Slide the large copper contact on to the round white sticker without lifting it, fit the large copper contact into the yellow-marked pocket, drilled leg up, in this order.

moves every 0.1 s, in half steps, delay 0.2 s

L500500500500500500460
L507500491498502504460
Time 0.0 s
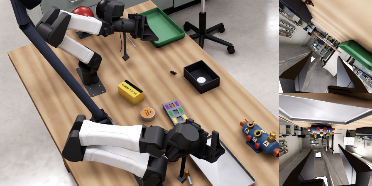C544 R539791489574534558434523571075 L492793640594528517471546584075

L520502480497508510460
L535504465493512519500
L546506452490516527500
L553508442486520531460
L559510439487522533460
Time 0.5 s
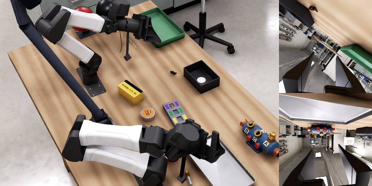C544 R539791489574534558433523571075 L497794635593536511471547584056

L561510435487522535471
L561510433487522535500
L559510431487522535500
L557510433485520535500
L557508433485520535500
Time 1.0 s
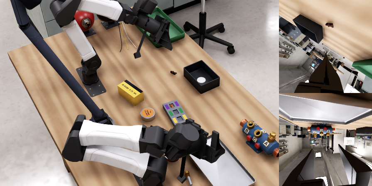C544 R539791489574534558434523571075 L511795621580559491473548583000

L557506437485522535500
L557508439487522535500
L559510437487522535500
L557518437487522535500
L557526439487522533500
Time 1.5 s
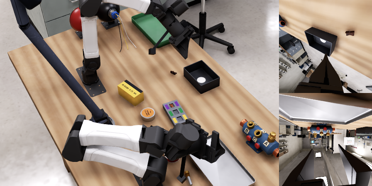C544 R539791489574534558434523571075 L525797607559576472474550582000

L550534444486520531500
L544536446488518527500
L534534453490516523500
L531530461494514521500
L526524470495510516500
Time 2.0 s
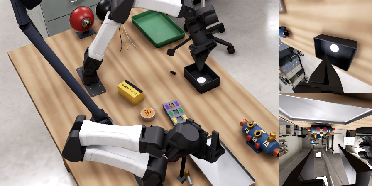C544 R539791489574534558434523571075 L537803594534584457475552581000

L518520474495508512500
L509514481
L505510486496504506500
L503508492
hold
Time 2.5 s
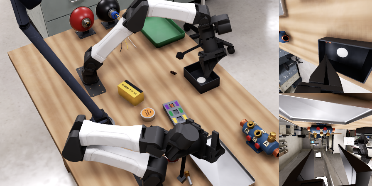C544 R539791489574534558434523571075 L542807588523585452475553581000

hold
hold
L489508483496500498500
L480514472492498497500
L471522466490498499500
L476524470492498499500
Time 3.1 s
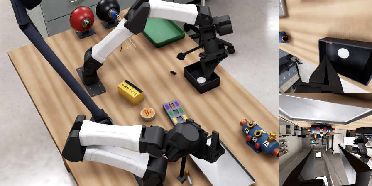C544 R539791489574534558433523571075 L543808587523584451475553581000

L484526479
L489528487498500500500
L494524496500500502500
L496518502502500502500
L499514508506498502500
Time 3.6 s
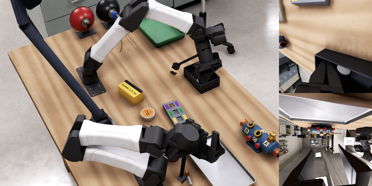C544 R539791489574534558434523571075 L537815582523582448473557578000

L501510516508496499500
L502510524510494497500
L500510530512494497500
L501512534516492497500
L499512536516492497500
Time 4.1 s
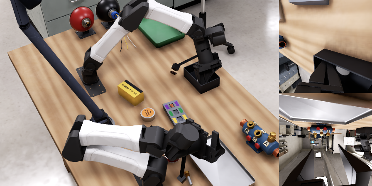C544 R539791489574534558433523571075 L538815583525583450473556578000

L499512536518492495500
L501512538516492497500
L501512536516492497500
L501512534516492497500
L501512534518492497500
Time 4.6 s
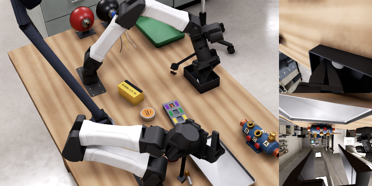C544 R539791489574534558434523571075 L538815588530585457471551581000

L501510534516492499500
L502500522508496501500
L502488506500502504500
L499478484499506510500
L496474470495510514500
